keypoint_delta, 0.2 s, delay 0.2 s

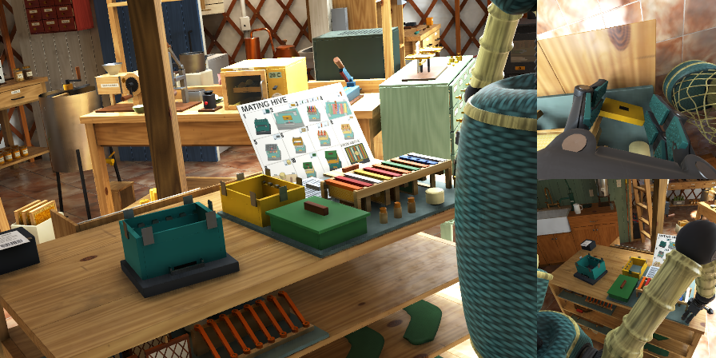R 495 612 1905, -18 98 -4, 18 0 -98, 69. Base. Camera 654, -3 28 96, 99 10 0

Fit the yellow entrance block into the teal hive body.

R506478492501500493498501507 B500500500
